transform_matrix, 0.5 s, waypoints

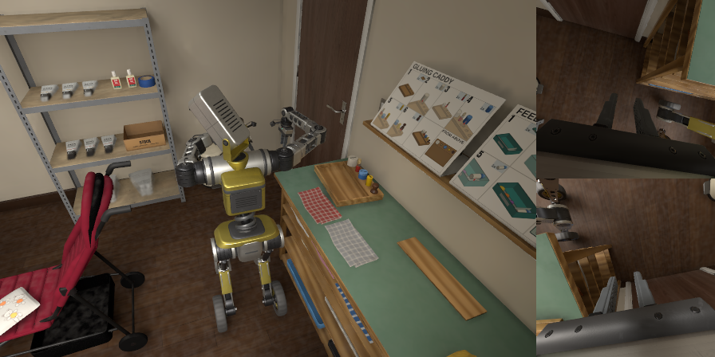R 498 -375 86, -1 10 -100, 100 6 -1, 29. L 486 -168 90, 2 -39 -92, -100 -6 0, 29. Base. Camera -1110 195 1093, 77 -22 -60, -28 -96 0
right matrix: -0.062 0.998 -0.011 0.498 0.993 0.063 0.099 -0.375 0.099 -0.005 -0.995 0.086; gripper: 0.029
left matrix: 0.052 -0.998 0.019 0.486 -0.921 -0.055 -0.387 -0.168 0.387 0.002 -0.922 0.090; gripper: 0.029
base: 0.000 0.000 0.000

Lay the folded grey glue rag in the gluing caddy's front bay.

right matrix: -0.058 0.998 -0.010 0.497 0.993 0.059 0.099 -0.377 0.100 -0.005 -0.995 0.086
left matrix: 0.052 -0.998 0.020 0.485 -0.921 -0.055 -0.386 -0.169 0.387 0.002 -0.922 0.090
base: 0.000 0.000 -0.158
